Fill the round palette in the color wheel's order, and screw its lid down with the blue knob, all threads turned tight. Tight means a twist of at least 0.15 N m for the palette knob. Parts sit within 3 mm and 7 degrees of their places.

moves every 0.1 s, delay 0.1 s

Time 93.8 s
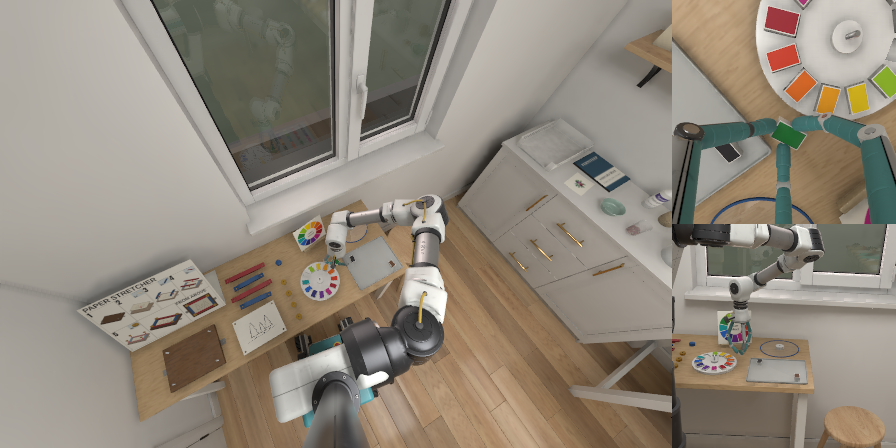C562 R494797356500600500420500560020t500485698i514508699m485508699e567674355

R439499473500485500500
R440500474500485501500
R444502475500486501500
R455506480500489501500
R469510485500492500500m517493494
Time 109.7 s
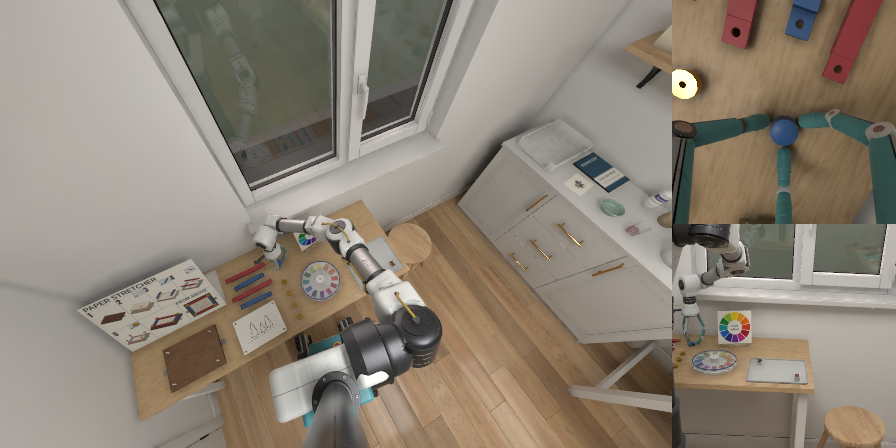C562 R427806362500600500470500596031t500478699i519511699m481511699e505693344

Rt500502500i499499500m502499500
Rt500504500i497498500m503498500
Rt500501500i498499500m502499500
Rt500507497i489494496m511494496
Rt500513495i482490493m518489493
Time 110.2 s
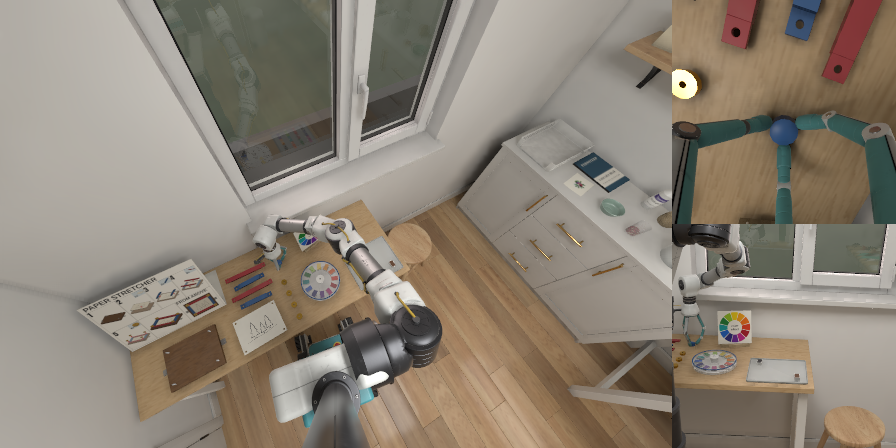C562 R427806362500600500471500596026t500480699i517510699m484509699e505693344

Rt500515495i481489493m520489492
R499497498t500513496
R500486498500499500500
R504473497500497500500
R517464492500490500500i482490493
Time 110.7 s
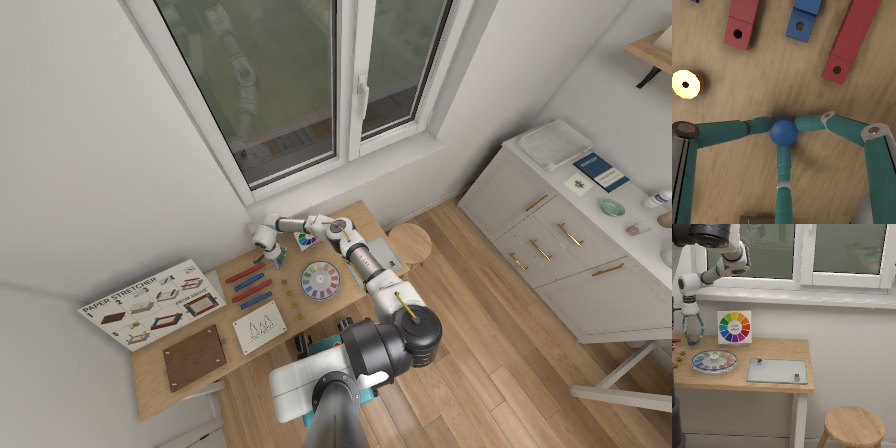C562 R428803362500600500469500595023t500481698i516509698m485509698e507691346

R532464485500483500500
R546475479500478500500
R553487476500477500500
R557496474500476500500
R557498473500476500500
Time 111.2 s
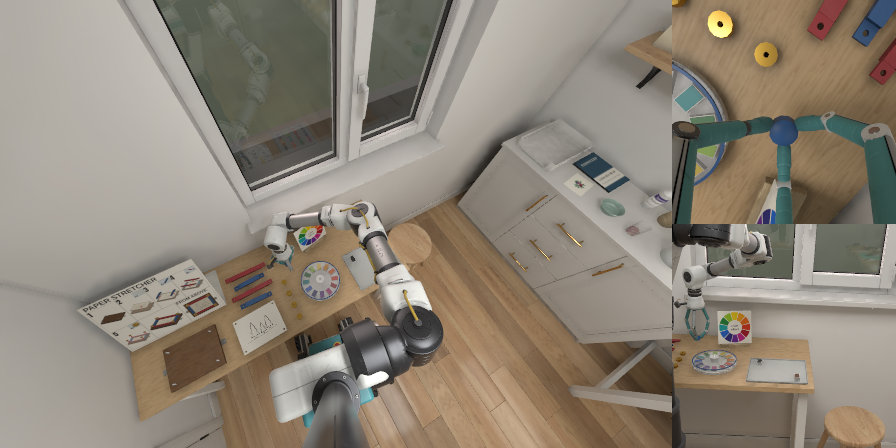C562 R446793354499600501442498582023t500481698i516509698m485509698e528682355

R557499473500476500500
R557499473500476499500
R557499474500476499500
R554499475500477499500
R546499478500481500500
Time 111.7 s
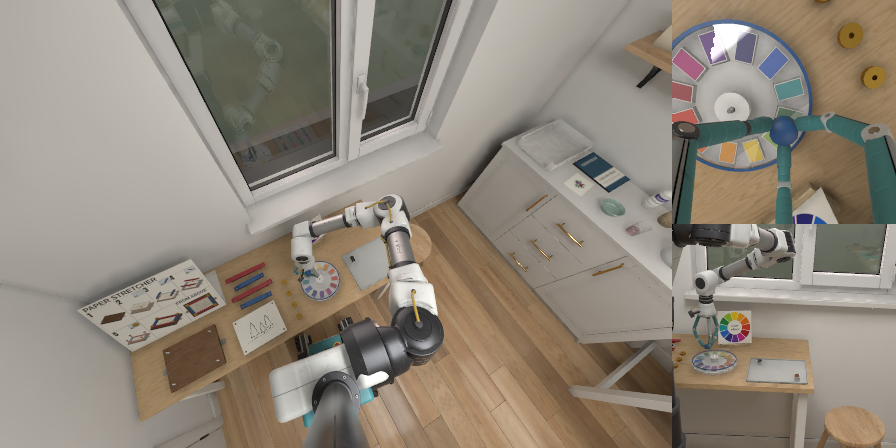C562 R471793343498600501417498556023t500481698i516509698m485509698e548677358

R534499483500486500500
R520499490
hold
R501499498499499499500
R499499498
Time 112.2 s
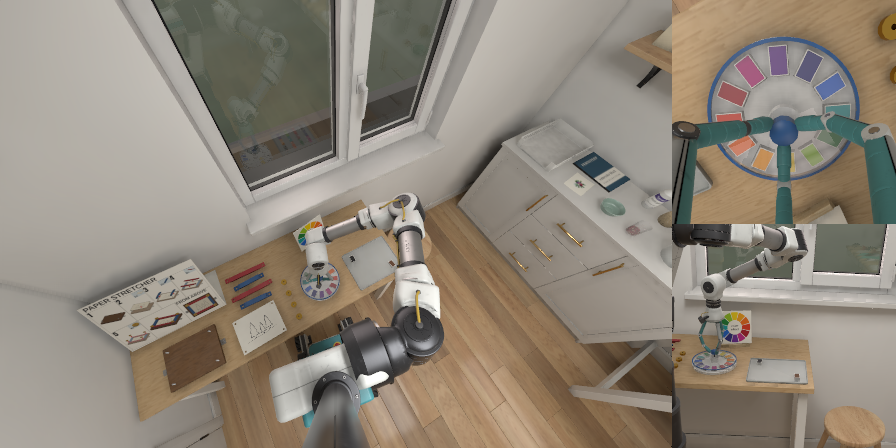C562 R480793339498600501411497545023t500481698i516509698m485509698e555675358

hold
hold
R499500499501500500500
R499502499502500501500
R499503499
R499504498
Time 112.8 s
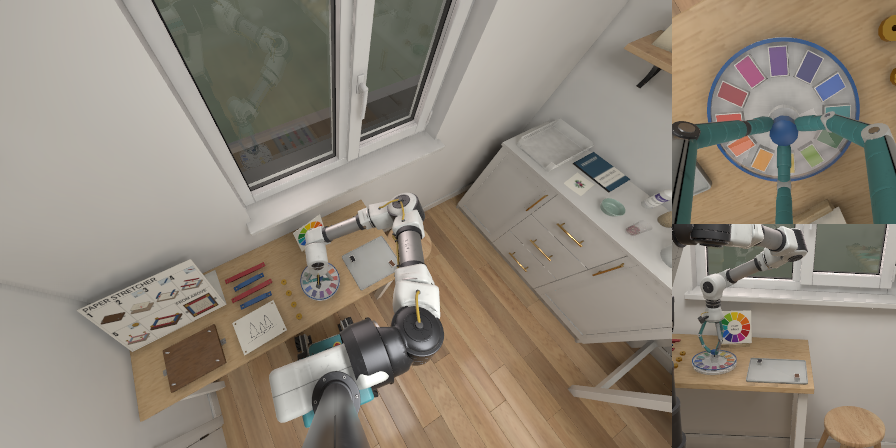C562 R480794339498600502410497544023t500481698i516509698m485509698e555676358

R499504499501500501500
R499505499
R500505499
R500504499
hold
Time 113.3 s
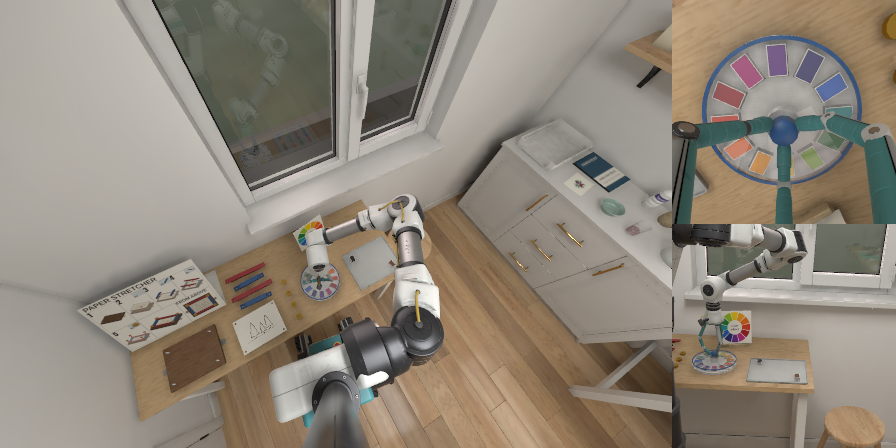C562 R480796339496600503410496544023t500481698i516509698m485509698e555677357

R499501499t500511497i481490493m519490492
hold
hold
R500500499500523500500e502503499
R500500498500546500500
R499500498500563500500
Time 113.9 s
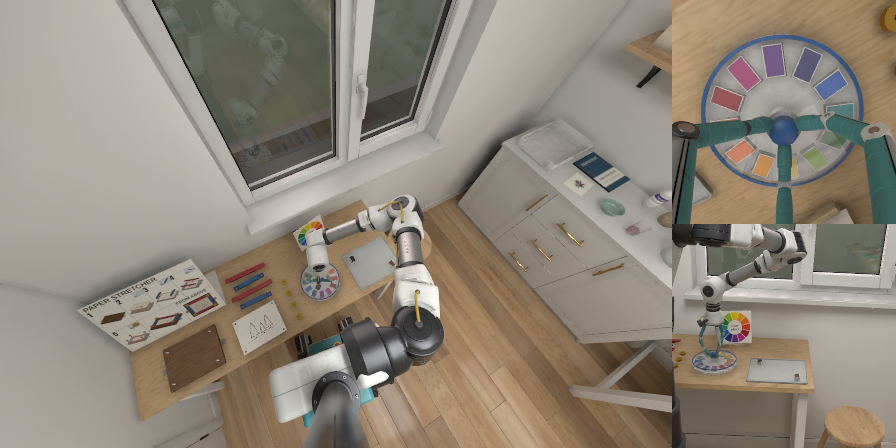C562 R480796339497600503423496563023t500481698i516509698m486509698e555678357

R499501498500567500500
R499501498500569500500
R499501498500569500500
R499501499500569500500
R499501499500569500500
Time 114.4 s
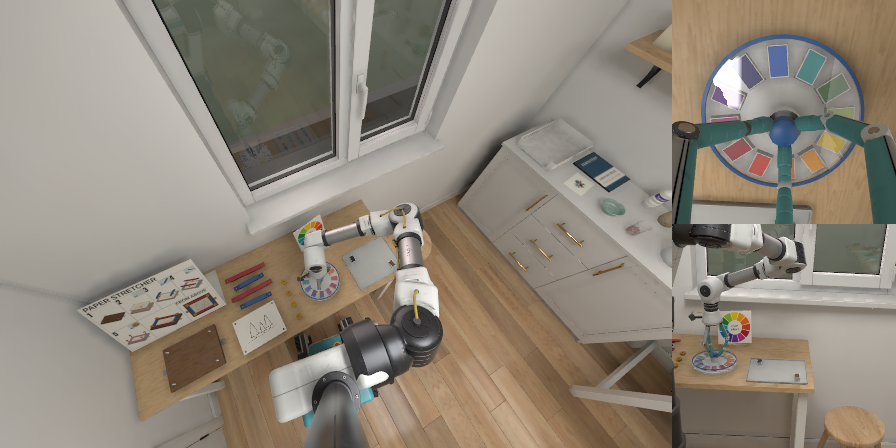C562 R480796339501600503514496599023t500481698i516509698m486509698e557687354

R499501499501569500500
R499501499501568500500
R499501499501568500500
R499501499500569500500
R499501499500569500500i480491492m518488492e508516490
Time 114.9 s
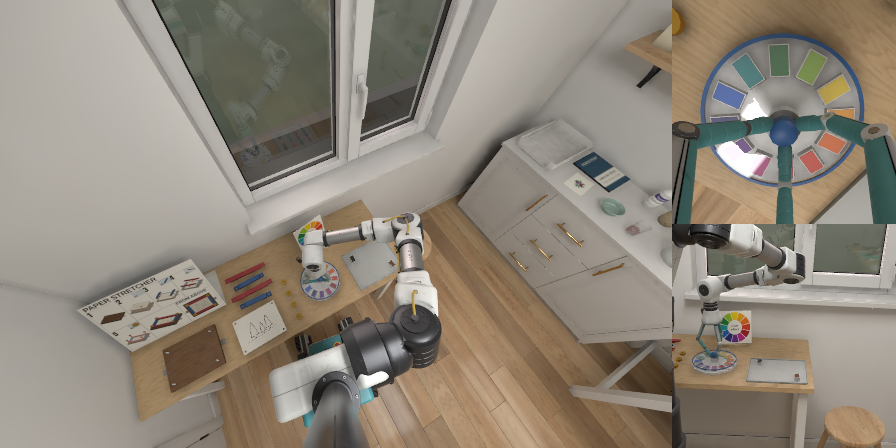C562 R480797338504600501592496539023t500482698i516509698m486509698e560695350

R499501500500569500500
R499501500500568500500
R499501500500569500500
R499501499500569500500
R499501499500569499500
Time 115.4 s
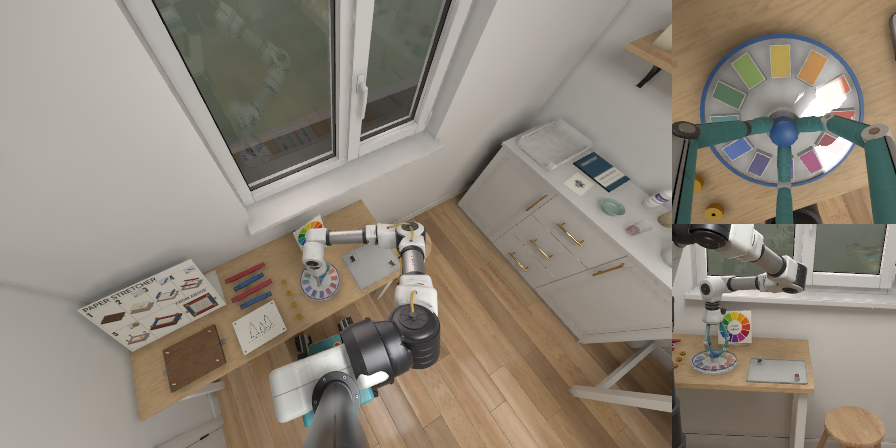C561 R479797338502600497580496441023t500482698i515510698m485509698e564702345

R499501499500568499500
R500501499500568499500
R500501499500569500500i481489493
R500501499501569500500
R500501499500569500500
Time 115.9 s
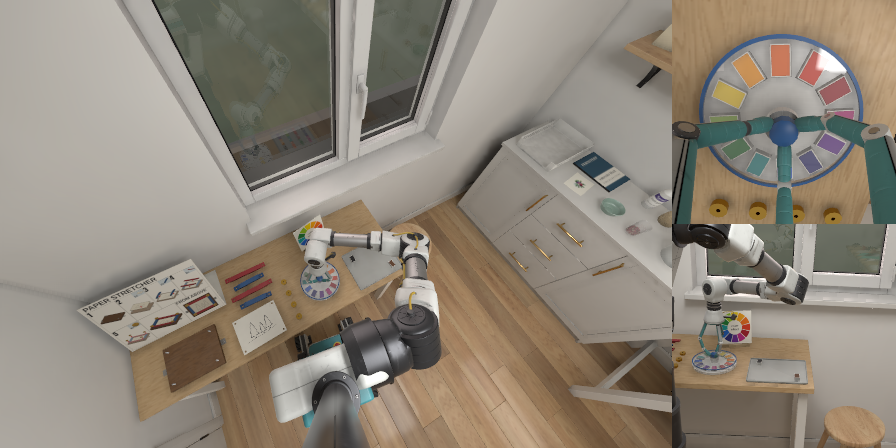C561 R479797338498600496490496401023t500481698i515509698m486509698e568710338

R500501499500568500500
R500501500500568500500e508516483
R500501499500565500500
R500501499500546500500
R500501499500524500500
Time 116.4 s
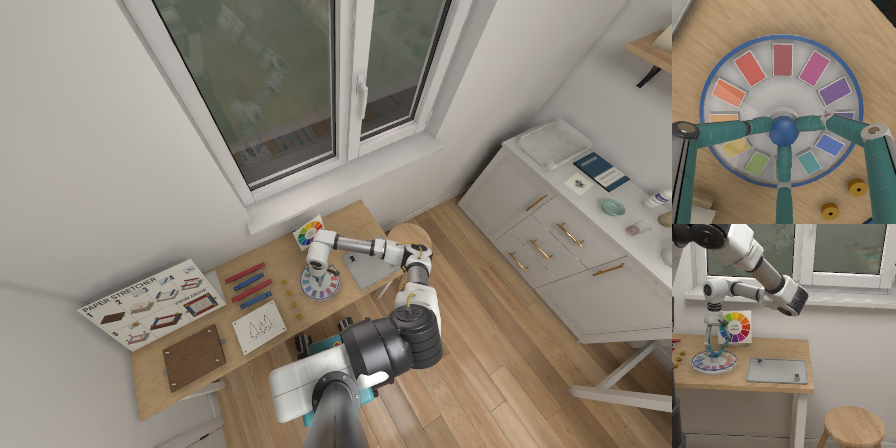C561 R479797339496600499413496451023t500481698i515509698m486509698e571717331

hold
hold
hold
R500500499t500508498i485493495m513491495
Rt500503500i495497499m505497499
R500499499500497500500t500499500i501500500m499500500
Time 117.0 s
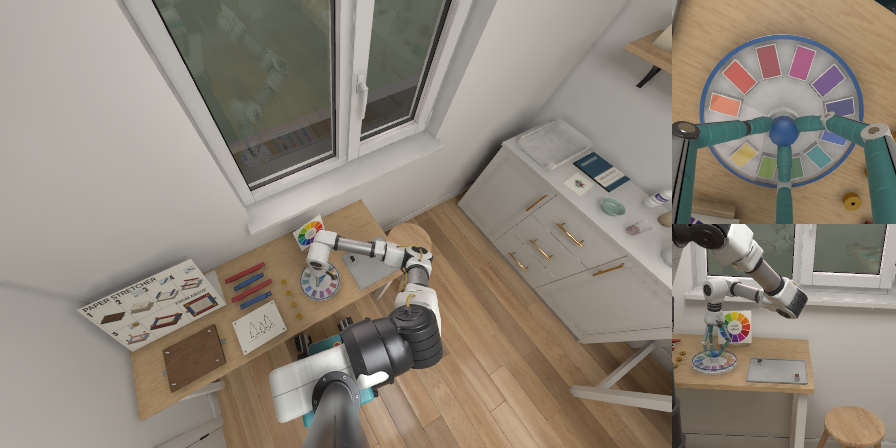C561 R479797339496600499410496457023t500481698i516509698m485509698e571718330

R500498499501491500500t500499500i501500500m499501500
R500497499501472499500t500498500i501501500m499501500
R500495499502452499500t500498500i502501500m499501500
R499495499502438499500t500498500
R499496499502433499500m499501499
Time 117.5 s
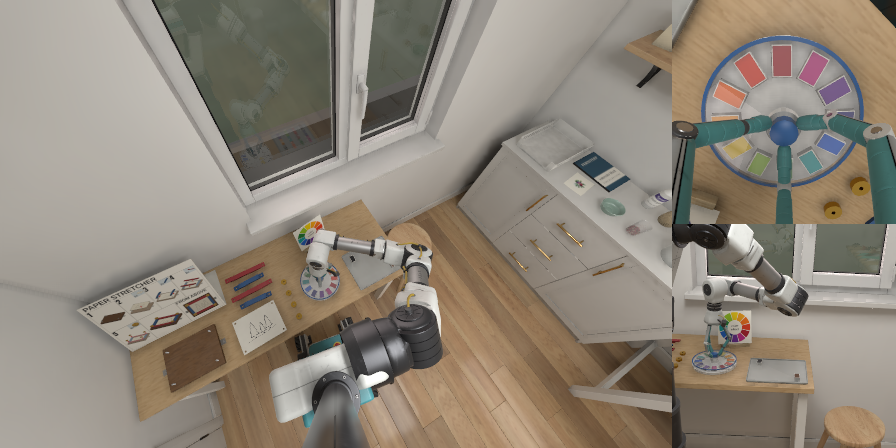C561 R480796339497600499432497427030t500478698i519511699m482511699e570714334

R499498498502432499500
R499499499502432499500t500501500
R500499498501432498500t500499500i502501500m497501501e494478518
R500499499501432498500t500498501
R499499499501432499500t500497501i502501501m497501502
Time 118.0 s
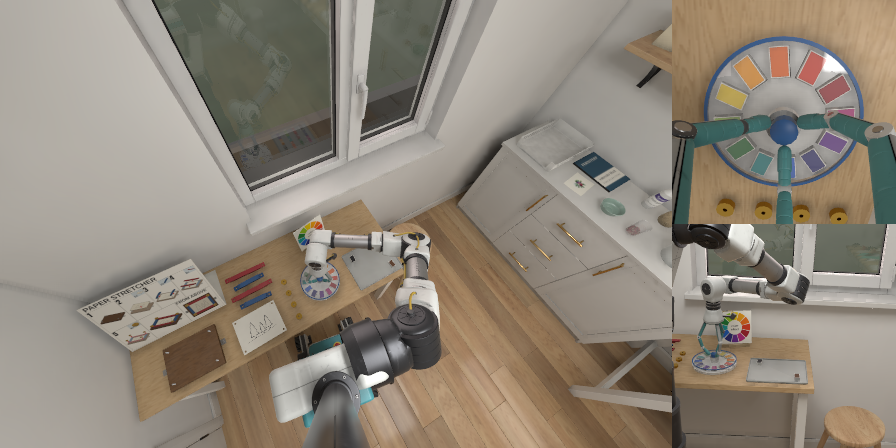C562 R480795338499600500527500404033t500477698i520512699m481512698e567705342

R499499499500432500500i502501501m498501501
R500499499500432500500
R500499499500431500500t500499500
R500499499500431500500
R499499499500432500500
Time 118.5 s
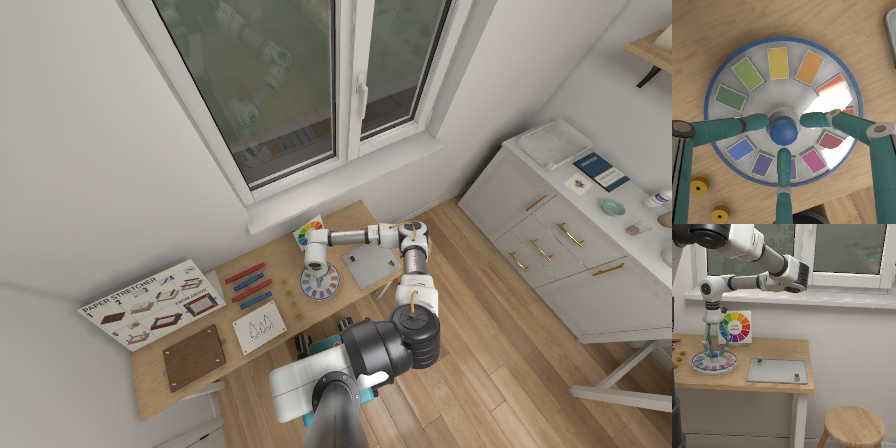C562 R480796338500600500597500474038t500475699i522513700m478513699e565698347

R499498499500432500500
R499499499500432500500
R499499499500432500500e493480511
R499499498500432500500
R499498499500432500500
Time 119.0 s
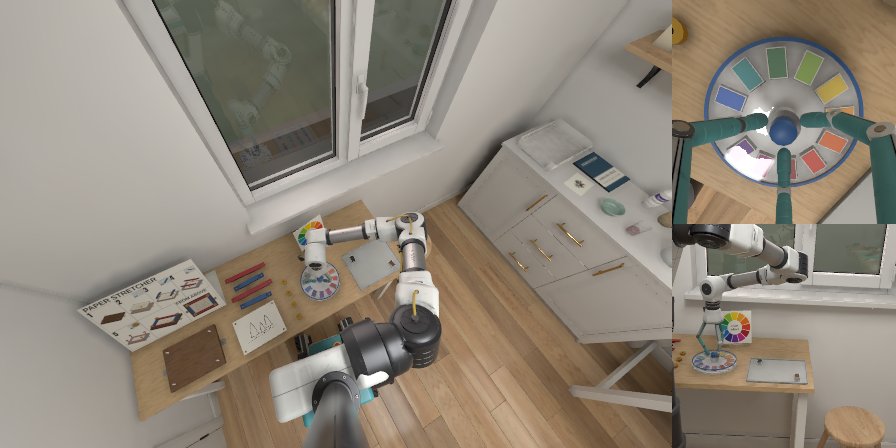C562 R480796339500600500572500569038t500474699i522513700m478513699e561690352

R500499498500432500500
R500499499500432500500
R500499499500431500500
R499499499500431500500
R499499499500432500500
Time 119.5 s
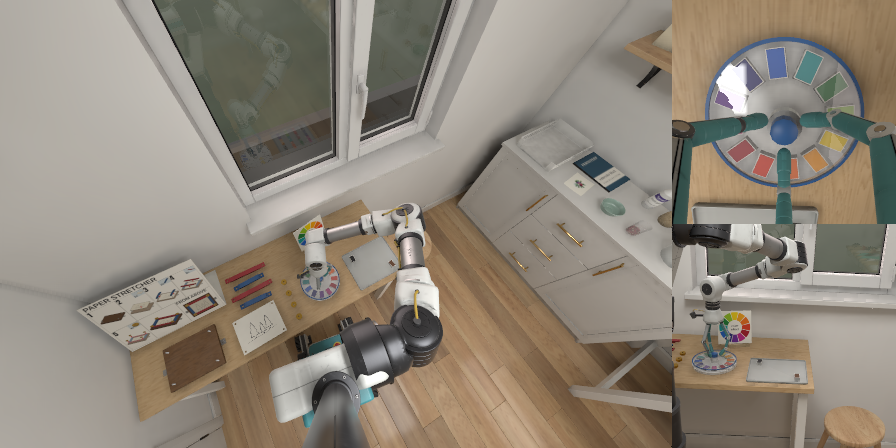C562 R480795338500600500477500597038t500474699i522513700m478513699e557683355

R499499499500432500500
R500499499500436499500
R500499499500454500500
hold
hold
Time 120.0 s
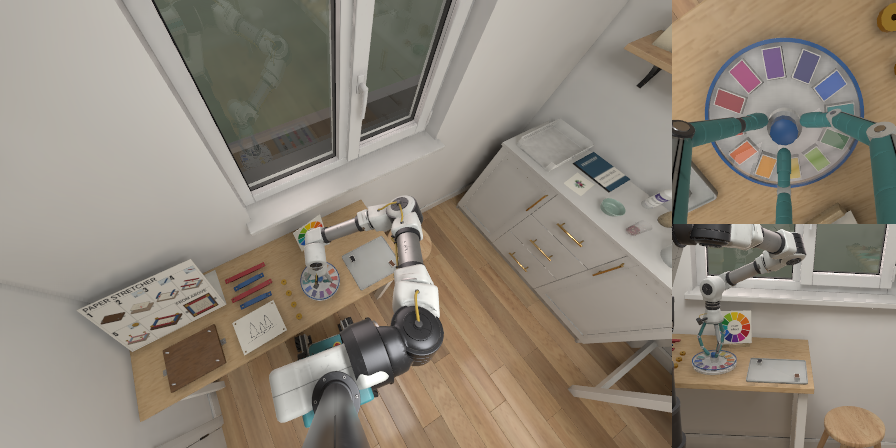C562 R480796338500600500410500543038t500474699i522513700m478513699e554678357

R500499499
hold
Rt500502500i498498500m502499500
Rt500508500i496497500m504497500
Rt500504500i496497500
Rt500504500i495498500m504498500
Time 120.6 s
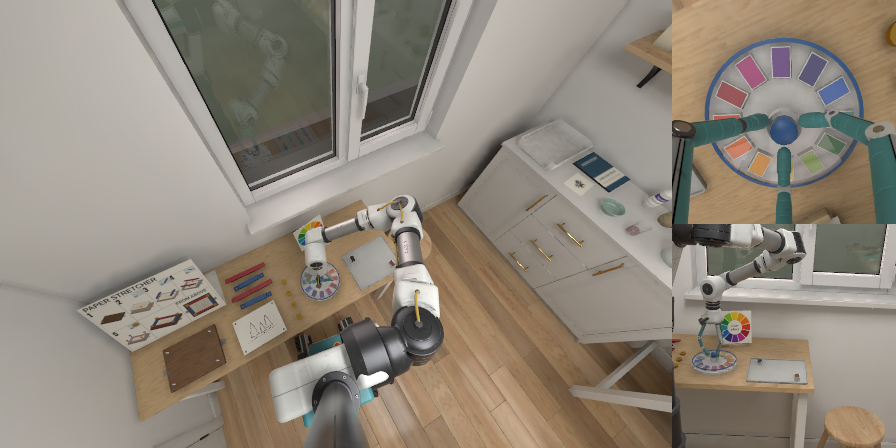C562 R480795338500600499409500541031t500479699i519511700m481511699e554678357

Rt500499500i495498500m504498500
Rt500507498i491495497m509495497
Rt500515495i482490493m518490493
Rt500521493i474485489m526486489
R499499499m525486489
R499500499i475485489
R499500499501504500500t500512497i483490493m517491494
R499500499501523500500t500512496e502503499
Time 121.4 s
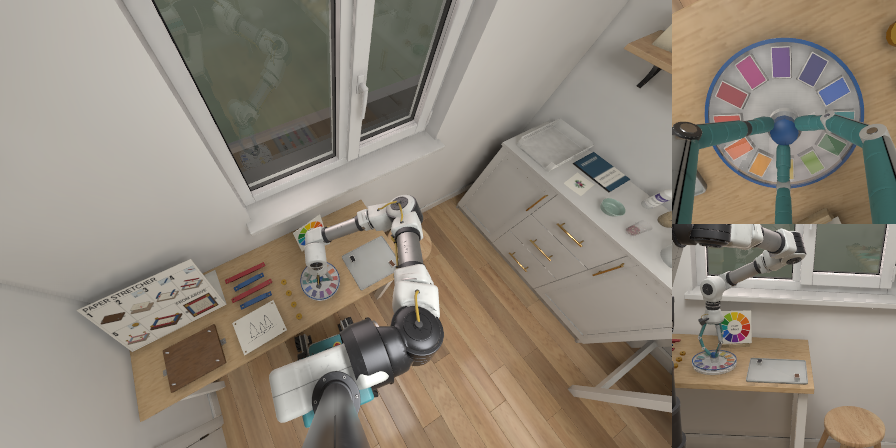C562 R480796338500600500409500542024t500482698i516509699m484509699e554678357

R499500499500546500500t500513496i481489493m518491493
R499501499500562500500t500516495i478488491m521489492
R499502499500569500500t500518494i476487490m523487490
R499503499500570500500t500519493i474487489m524487490
R499503499500570500500
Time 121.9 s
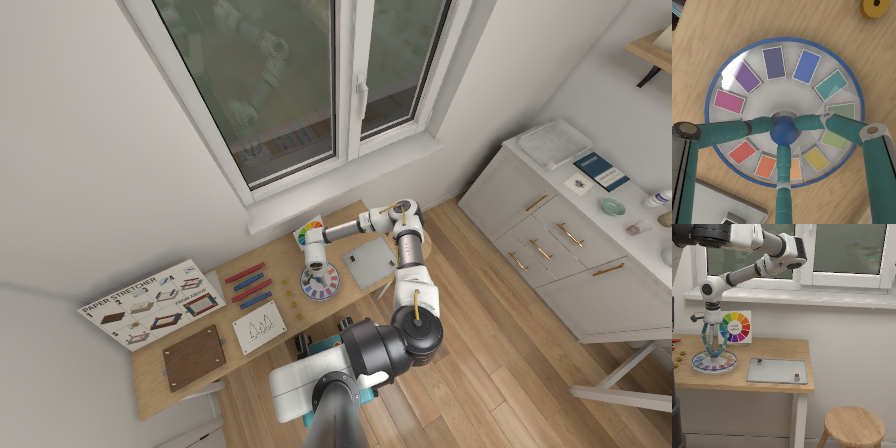C562 R480796339500600500471500596024t500482698i516509699m484509699e557683355

R499503500500570500500t500518494
R499502500500571500500
R499502500500571500500
R499501500500571500500
R499501500501571500500e509516490
